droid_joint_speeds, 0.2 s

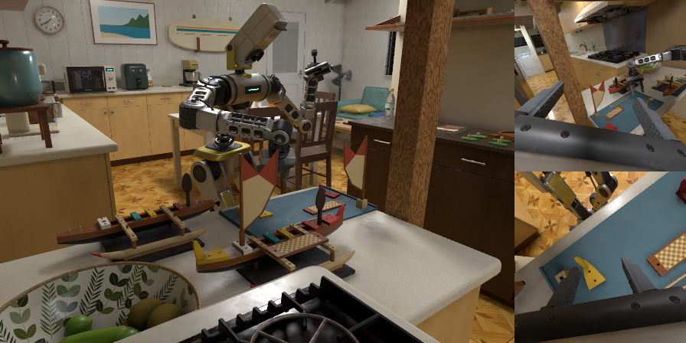R joints 73 60 -83 85 110 -93 70, 403 -295 881, -35 35 -87, 72 69 -1, 66. L joints 19 39 45 138 -68 84 -27, 311 239 1211, 57 -82 -7, -77 -50 -38, 110. Torso joints 396. Base. Camera 1042 -1322 1276, -54 79 -29, 82 57 0

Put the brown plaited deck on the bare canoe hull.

[-0.09, -0.08, 0.06, -0.06, 0.09, 0.35, 0.58, 0.40, 0.00, 0.00, 0.00, 0.00, 0.00, 0.00, 0.00, 0.00, 0.000, 0.000, 0.000, 0.00]
